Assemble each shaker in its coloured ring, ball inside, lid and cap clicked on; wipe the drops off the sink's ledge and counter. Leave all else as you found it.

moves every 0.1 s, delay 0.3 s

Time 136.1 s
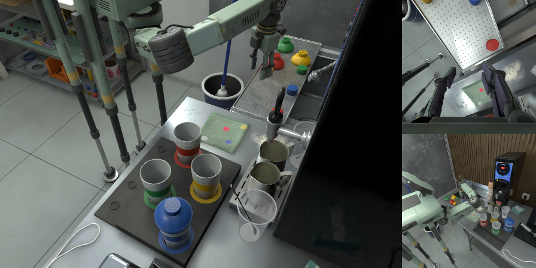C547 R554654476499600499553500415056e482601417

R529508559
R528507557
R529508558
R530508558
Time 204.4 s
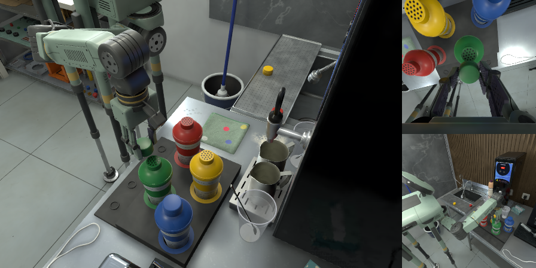C547 R467635369500600500431500427043e404602427

R503512497
R500513500
R500512500
R500511500
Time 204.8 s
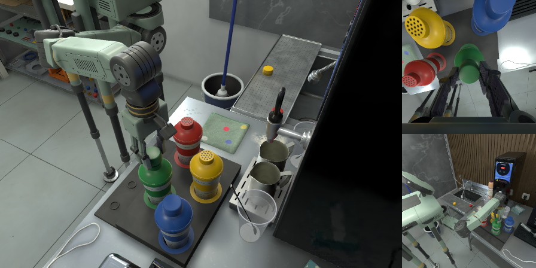C547 R472638364500600500431500427043e408603423

R500509500
R500511500
R500511499
hold
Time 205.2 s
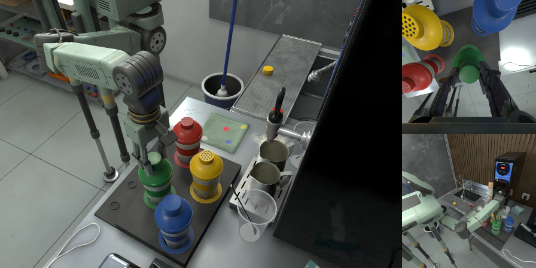C547 R472642364500600500431500427043e407605423

hold
hold
hold
hold
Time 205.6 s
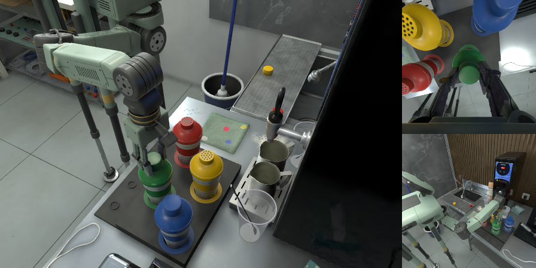C547 R472643364500600499431500427043e407605423

hold
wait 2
R500507500
R500504500
R500501500
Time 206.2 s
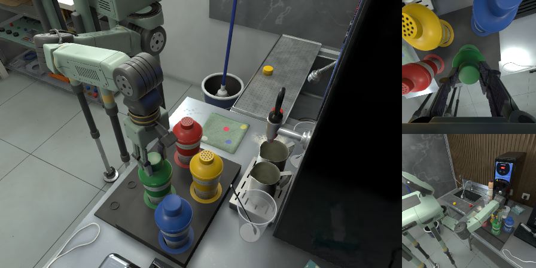C547 R472643364500600499431500427043e407605423

R500497500
R500495500
R501494500
R501496500
R500498500
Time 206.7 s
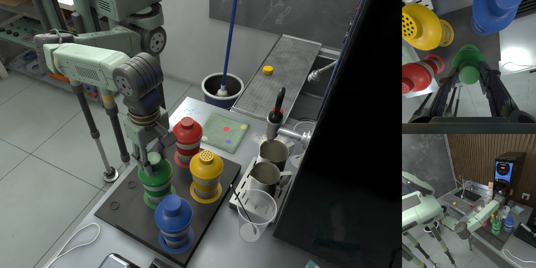C547 R472643364500600500431500427043e407605423

hold
hold
hold
hold
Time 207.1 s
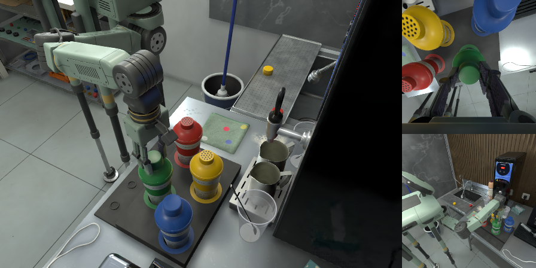C547 R472641364500600500431500427043e408604423

R500502500
R500504500
R500505500
R500504500500500500519
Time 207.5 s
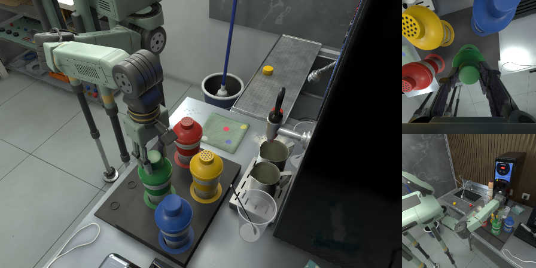C547 R472641364500600500431500427043e408604423

hold
hold
hold
hold
